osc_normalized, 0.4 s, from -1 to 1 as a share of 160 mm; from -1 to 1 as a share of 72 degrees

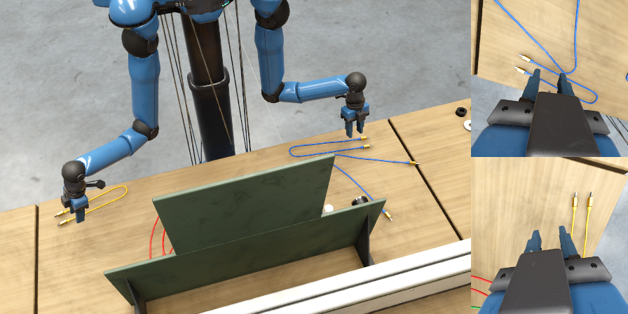R 358 -593 122, 13 -29 -95, -91 -41 1, 38. L 297 491 133, 26 4 -96, 18 -98 0, 37. Base. Camera 1206 -140 1473, -57 10 -82, 24 97 -6

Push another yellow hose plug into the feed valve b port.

[-0.271, -0.413, -0.278, -0.020, -0.011, -0.096, 0.18, 0.000, 0.000, 0.000, 0.000, 0.000, 0.000, 0.20, 0.000, 0.000, 0.000]
